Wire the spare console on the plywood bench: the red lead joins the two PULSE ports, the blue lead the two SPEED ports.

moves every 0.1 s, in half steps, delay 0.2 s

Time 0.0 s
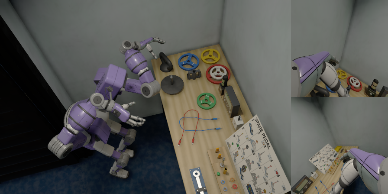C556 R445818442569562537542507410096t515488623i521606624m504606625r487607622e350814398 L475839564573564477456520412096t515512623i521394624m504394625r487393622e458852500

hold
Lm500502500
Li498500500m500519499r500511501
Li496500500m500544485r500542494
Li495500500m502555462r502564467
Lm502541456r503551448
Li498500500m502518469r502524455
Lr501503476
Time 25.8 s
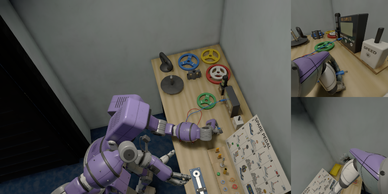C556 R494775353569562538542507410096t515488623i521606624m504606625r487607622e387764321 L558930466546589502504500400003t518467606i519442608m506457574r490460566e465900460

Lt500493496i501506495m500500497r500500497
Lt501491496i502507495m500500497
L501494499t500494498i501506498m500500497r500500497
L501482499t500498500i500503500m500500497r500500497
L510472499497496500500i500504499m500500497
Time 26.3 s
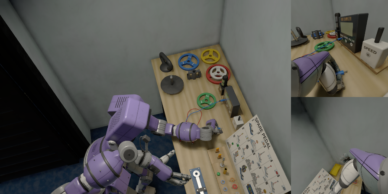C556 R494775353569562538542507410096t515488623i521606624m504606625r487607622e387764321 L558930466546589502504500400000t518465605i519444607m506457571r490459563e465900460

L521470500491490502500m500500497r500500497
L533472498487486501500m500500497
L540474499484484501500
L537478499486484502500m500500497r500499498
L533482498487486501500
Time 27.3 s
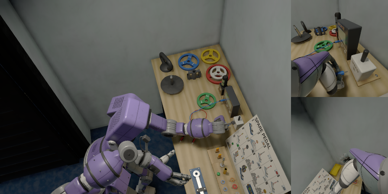C556 R494775353569562537542507410096t515488623i521606624m504606625r487607622e387764321 L571919465545589495522483404001t517466606i519443608m506456564r490458557e482890452

hold
hold
hold
L506500500500496500500
L513500502500494500500
L514500504500496500500
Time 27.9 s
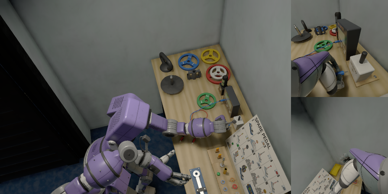C556 R494775353569562538542507410096t515488623i521606624m504606625r487607622e387764321 L572919465545589495524483404001t517466606i519443608m506455563r490458557e483889452

L513500502
L511500501
L510500502
L510500502
L510500502
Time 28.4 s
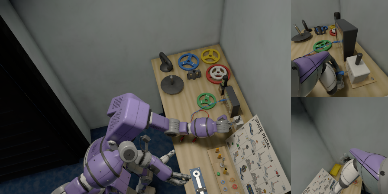C556 R494775353569562537542507410096t515488623i521606624m504606625r487607622e387764321 L575919465545589496526483405001t517466606i519443608m506455563r490458557e486886451

L507500502
hold
Lt502496498i501505497
Lt502495498i501506497
Lt502492496i501508495
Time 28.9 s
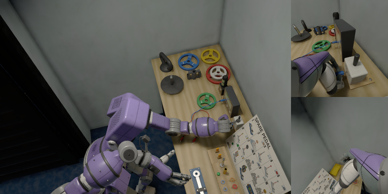C556 R494775353569562538542507410096t515488623i521606624m504606625r487607622e387764321 L576919466545589496526483405001t517466606i519443608m506455563r490458557e487885451

L503500500500498500500t502485492i502514491m500500501r500500501
L506500500t504478486i505520485
L507500502500498500500t504477485i505521484r500499500
L507498502500498500500t504476485i504522484m500500499
L508500503i505522484r500499499
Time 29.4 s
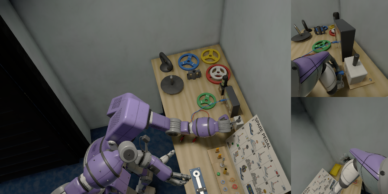C556 R494775353569562538542507410096t515488623i521606624m504606625r487607622e387764321 L577919466545589497527483405000t517465606i519444607m506455564r490458557e488884450

L510500502500496500500
L510500502i505522483r500500499
L511500503
L514500504500498500500
L515500505
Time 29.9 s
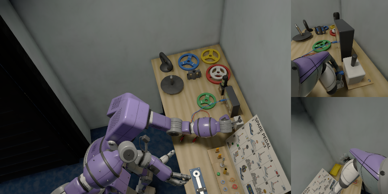C556 R493775353569562538542507410096t515488623i521606624m504606625r487607622e387764321 L578919466545589498529483406000t517465606i519444608m506456563r490457556e490883450

L517498504500498500500
L520498504500498500500
L517498504
L517498504
L518498505
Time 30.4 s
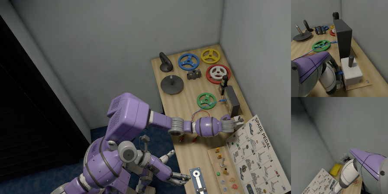C556 R493775353569562538542507410096t515488623i521606624m504606625r487607622e387764321 L580919466544590499531483407000t515464606i518444608m506456563r490457556e492880449

hold
L511498503500500500500
L507498502
L505498503
hold
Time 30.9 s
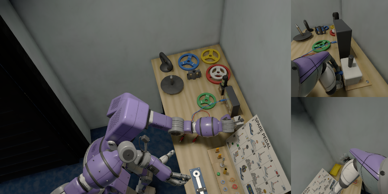C556 R493775353569562538542507410096t515488623i521606624m504606625r487607622e387764321 L580919466544590499531483407000t514464606i519444608m506456563r490457556e492880449

L507498502
hold
L506498500
L500498500
L494498500
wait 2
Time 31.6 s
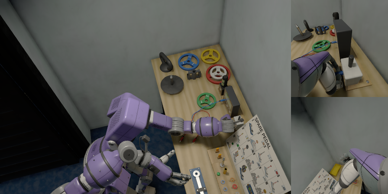C556 R494775353569562538542507410096t515488623i521606624m504606625r487607622e387764321 L580919466545589498531483407000t515464606i519444608m506456563r490457556e491881449

L497498500
hold
Lt504477483
Lt503483489i503517489
Lt501495497i501505497
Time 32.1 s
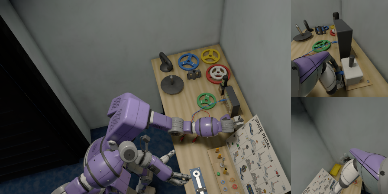C556 R494775353569562537542507410096t515488623i521606624m504606625r487607622e387764321 L579919466544590498531483406000t516464606i519444608m506456563r490457556e491881449

Lt500501500i500499500
Lt500501500
Lt500502500i499498500
Lt500503500i499498500
Lt500506500i499493499m500501502r500501502
Lt500509501i499490499m500501506r500502506
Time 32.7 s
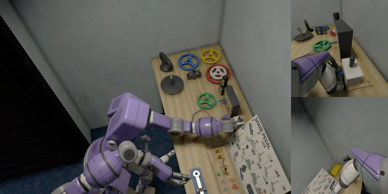C556 R494775353569562538542507410096t515488623i521606624m504606625r487607622e387764321 L579918466544590499531483407004t516467607i518441609m506456563r490457556e491881449

Lt501505500i499493499r500503507
Lt501501500m500500506r500502506
Lm500500506r500501504
L500498500r500500503
L497494500501500499500
